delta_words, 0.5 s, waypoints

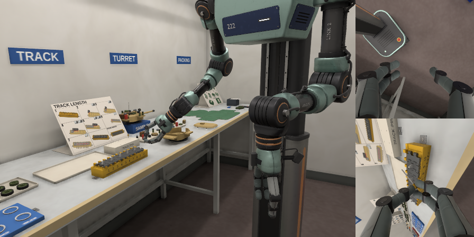R -155 328 1154, -74 67 5, 62 72 -30, 0, tips 0 -7 145, 12 9 147, -12 3 144. L 218 338 585, 4 100 2, -6 2 -100, 62, tips 0 40 146, 12 -39 147, -12 -39 147. Base. Camera 441, 0 20 98, 100 3 0

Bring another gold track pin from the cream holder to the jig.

R right 14 down 60 near 26 tipaway 10 ccw 13t500506497i500492497m500499499 L right 0 tipaway 0 close 1t500500500i500501500m500500500 B500500500
